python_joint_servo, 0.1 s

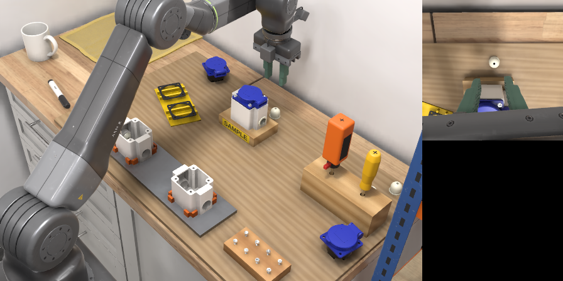R joints -13 58 39 0 77 7, 772 90 146, 10 1 -100, 10 -100 -1, 35. Torso joints 487. Base. Camera -132 -690 991, 49 56 -67, 75 -66 1
arm.servo_j([-0.220, 1.018, 0.681, -0.007, 1.343, 0.121])
arm.gripper.move(0.035)
torso.move(0.487)
base.move(0.000, 0.000, 0.000)

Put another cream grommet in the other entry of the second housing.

arm.servo_j([-0.211, 1.079, 0.697, -0.006, 1.264, 0.072])
